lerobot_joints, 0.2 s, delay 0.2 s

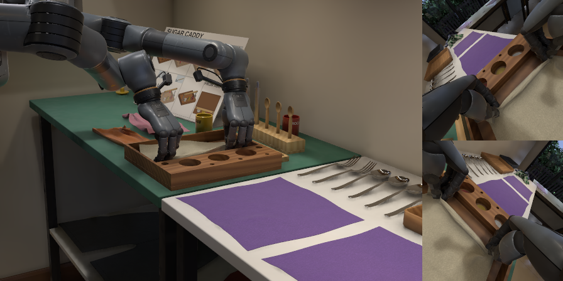R joints 88 28 -96 102 65 -86 141, 533 41 835, -8 14 -99, 71 -69 -15, 0, tips 14 45 122, 24 50 125, 6 48 125, -13 48 121. L joints 66 40 -61 64 93 -66 -34, 682 142 836, -11 15 -98, -40 90 18, 0, tips 16 -39 125, 24 -53 125, 6 -52 126, -13 -47 121. Torso joints 601. Base. Camera 724 -1242 1264, -6 96 -29, 100 7 2
{"right_j1.pos": 87.8, "right_j2.pos": 28.5, "right_j3.pos": -96.2, "right_j4.pos": 101.8, "right_j5.pos": 65.0, "right_j6.pos": -86.4, "right_j7.pos": 140.9, "right_grip.pos": 0, "right_thumb_x.pos": 14.5, "right_thumb_y.pos": 44.8, "right_thumb_z.pos": 121.8, "right_index_x.pos": 23.7, "right_index_y.pos": 50.1, "right_index_z.pos": 124.8, "right_middle_x.pos": 5.6, "right_middle_y.pos": 48.5, "right_middle_z.pos": 125.0, "right_ring_x.pos": -12.6, "right_ring_y.pos": 48.0, "right_ring_z.pos": 121.2, "left_j1.pos": 66.1, "left_j2.pos": 40.1, "left_j3.pos": -60.6, "left_j4.pos": 64.2, "left_j5.pos": 92.7, "left_j6.pos": -65.9, "left_j7.pos": -34.4, "left_grip.pos": 0, "left_thumb_x.pos": 16.1, "left_thumb_y.pos": -39.4, "left_thumb_z.pos": 124.6, "left_index_x.pos": 24.0, "left_index_y.pos": -53.0, "left_index_z.pos": 125.1, "left_middle_x.pos": 5.6, "left_middle_y.pos": -51.9, "left_middle_z.pos": 126.3, "left_ring_x.pos": -12.6, "left_ring_y.pos": -47.4, "left_ring_z.pos": 120.7, "t1.pos": 600.8, "forward.pos": 0.0, "left.pos": 0.0, "turn_left.pos": 0.0}

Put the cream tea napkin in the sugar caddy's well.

{"right_j1.pos": 88.0, "right_j2.pos": 27.7, "right_j3.pos": -96.3, "right_j4.pos": 101.4, "right_j5.pos": 65.2, "right_j6.pos": -87.0, "right_j7.pos": 141.0, "right_grip.pos": 0, "right_thumb_x.pos": 16.5, "right_thumb_y.pos": 35.9, "right_thumb_z.pos": 123.8, "right_index_x.pos": 24.8, "right_index_y.pos": 57.4, "right_index_z.pos": 124.9, "right_middle_x.pos": 5.6, "right_middle_y.pos": 57.9, "right_middle_z.pos": 126.0, "right_ring_x.pos": -13.7, "right_ring_y.pos": 56.3, "right_ring_z.pos": 121.1, "left_j1.pos": 65.6, "left_j2.pos": 41.0, "left_j3.pos": -60.1, "left_j4.pos": 65.2, "left_j5.pos": 93.1, "left_j6.pos": -65.9, "left_j7.pos": -35.0, "left_grip.pos": 0, "left_thumb_x.pos": 17.1, "left_thumb_y.pos": -37.4, "left_thumb_z.pos": 122.6, "left_index_x.pos": 24.0, "left_index_y.pos": -57.0, "left_index_z.pos": 124.1, "left_middle_x.pos": 5.6, "left_middle_y.pos": -58.0, "left_middle_z.pos": 124.3, "left_ring_x.pos": -13.7, "left_ring_y.pos": -58.9, "left_ring_z.pos": 121.7, "t1.pos": 600.8, "forward.pos": 0.0, "left.pos": 0.0, "turn_left.pos": 0.0}
